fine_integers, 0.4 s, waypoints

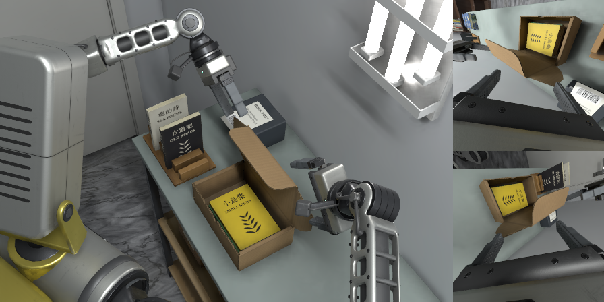R 437 -255 236, 26 65 -71, 32 63 70, 109. L 535 -12 234, -19 -69 -70, 40 60 -70, 110. Base. Camera -115 -482 1073, 50 38 -77, 59 -81 -1
43668,-25491,23600,6174,27268,11387,10895,53500,-1156,23416,-7029,-27951,12157,10981,0,0,0

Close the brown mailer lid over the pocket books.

44520,-25047,22695,6585,27577,11784,10895,53774,-2051,22767,-6690,-27657,11974,10981,-3,-2,0
